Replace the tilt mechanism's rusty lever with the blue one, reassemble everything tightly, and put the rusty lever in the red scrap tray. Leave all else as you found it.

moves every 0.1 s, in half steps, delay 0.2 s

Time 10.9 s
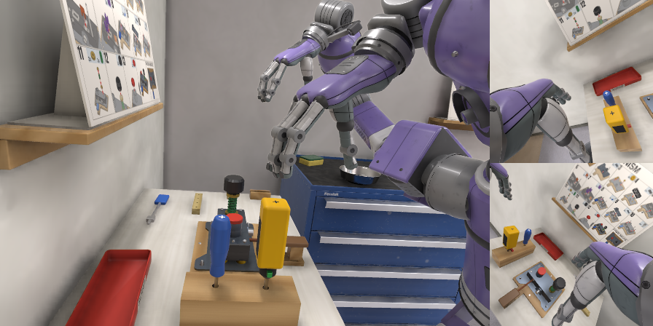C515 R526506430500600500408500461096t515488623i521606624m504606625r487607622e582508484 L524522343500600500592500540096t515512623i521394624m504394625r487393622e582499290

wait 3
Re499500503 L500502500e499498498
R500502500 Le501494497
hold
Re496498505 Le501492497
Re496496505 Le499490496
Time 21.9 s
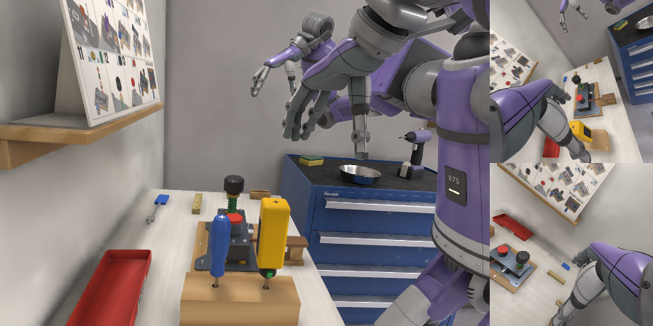C515 R522506472500600500401500486096t515488623i521606624m504606625r487607622e573518509 L531517356500600500549500413096t515512623i521394624m504394625r487393622e581481273

R499500498
R495500496
R490502492498498501500
R485502488497496499500e490496499
R480502484497496499500e487494499
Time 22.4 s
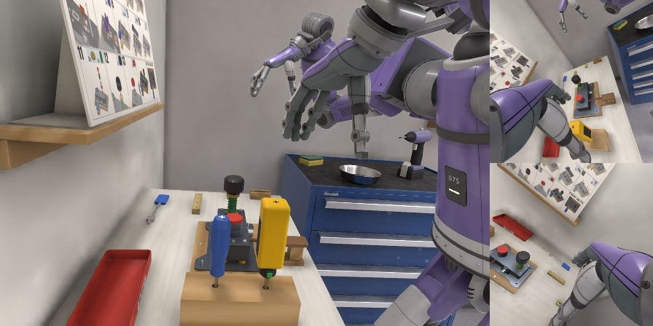C515 R521506471500600500401500486096t515488623i521606624m504606625r487607622e573518509 L531517356500600500549500413096t515512623i521394624m504394625r487393622e581481273

R475504480497496499500e486492497
R472504475496494501500e489492498
R468506473496494501500e486492497
R464508471496494501500e483490496
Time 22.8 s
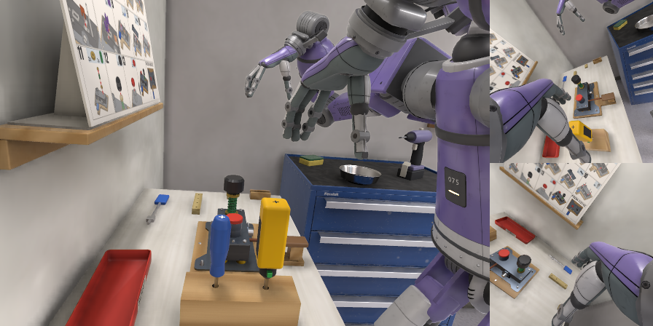C515 R517507468500600498401500483096t515488623i521606624m504606625r487607622e571516509 L531517356500600500549500413096t515512623i521394624m504394625r487393622e580481273

R463508469494494499500e480488494
R462512467496494498500e480488494
R459514467497496499500e480484494
R457518466496496501500e483484496
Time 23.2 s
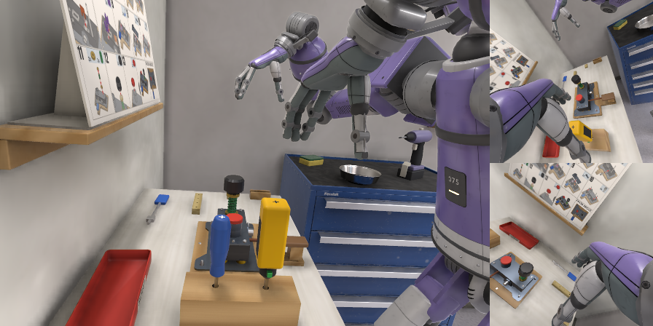C515 R510509462501600495402500479096t515488623i521606624m504606625r487607622e568514509 L531517356500600500549500413096t515512623i521394624m504394625r487393622e580481273

R457520471496496501500e486482497
R455522472497498499500e486480497
R456526473497500499500e485478495
R457530478e489478498
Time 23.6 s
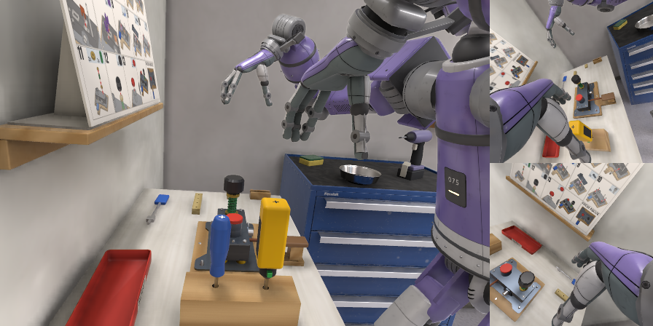C515 R501512455503600493403501475096t515488623i521606624m504606625r487607622e564510508 L531517356500600500549500413096t515512623i521394624m504394625r487393622e580481273

R459534484e493476500
R457536490500502500500e493474500
R459540496500504500500e496476501
R462540503500506500500e498476501
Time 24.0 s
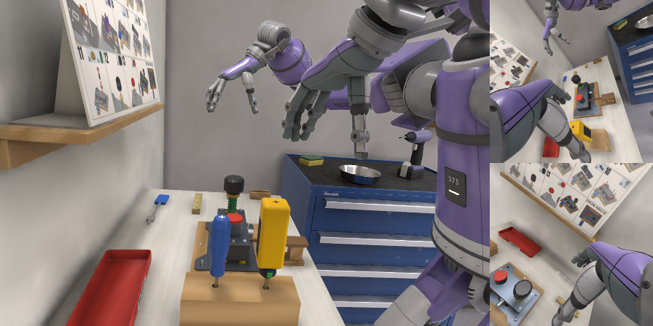C515 R492518450504600492403501475096t515488623i521606624m504606625r487607622e561506507 L531517356500600500549500413096t515512623i521394624m504394625r487393622e580481273

R463544510502506499500e498478501
R465544516503506501500e498478501
R469544522503508501500e506480506
R471544529502508503500e505482504
